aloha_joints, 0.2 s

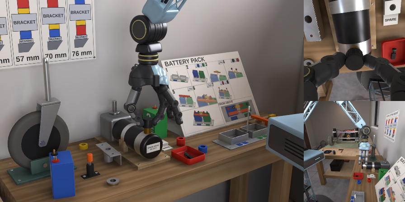R joints -52 32 -15 111 13 39 115, 533 394 899, 0 1 -100, 7 -100 -1, 25, tips 0 -25 176, 30 95 176, 0 23 178, -30 94 177. Torso joints 468. Camera -508 786 1286, 89 -35 -28, -36 -93 1
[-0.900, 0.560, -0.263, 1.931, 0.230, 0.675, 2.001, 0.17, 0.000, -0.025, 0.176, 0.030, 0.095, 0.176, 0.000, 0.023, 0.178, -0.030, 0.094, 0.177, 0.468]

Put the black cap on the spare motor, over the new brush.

[-0.996, 0.581, -0.378, 1.928, 0.318, 0.692, 2.378, 0.07, 0.000, -0.011, 0.171, 0.030, 0.095, 0.176, 0.000, 0.001, 0.170, -0.030, 0.094, 0.177, 0.467]
